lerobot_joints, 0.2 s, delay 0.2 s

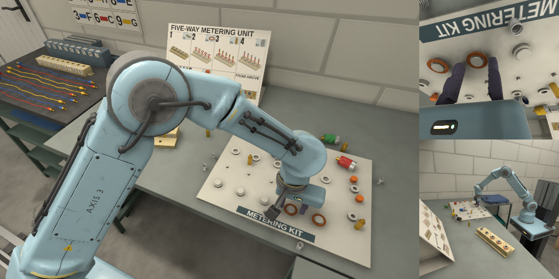R joints 21 40 -26 98 7 55 -71, 476 -329 40, -1 0 -100, 0 100 0, 40. Torso joints 446. Base. Camera 118 -313 599, 63 33 -70, 42 -91 -5
{"j1.pos": 20.8, "j2.pos": 40.0, "j3.pos": -25.9, "j4.pos": 98.0, "j5.pos": 7.0, "j6.pos": 55.4, "j7.pos": -71.1, "grip.pos": 56, "t1.pos": 446.0, "forward.pos": 0.0, "left.pos": 0.0, "turn_left.pos": 0.0}

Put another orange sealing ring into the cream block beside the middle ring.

{"j1.pos": 21.2, "j2.pos": 40.8, "j3.pos": -25.5, "j4.pos": 98.1, "j5.pos": 7.7, "j6.pos": 54.3, "j7.pos": -71.1, "grip.pos": 56, "t1.pos": 446.0, "forward.pos": 0.0, "left.pos": 0.1, "turn_left.pos": 0.0}
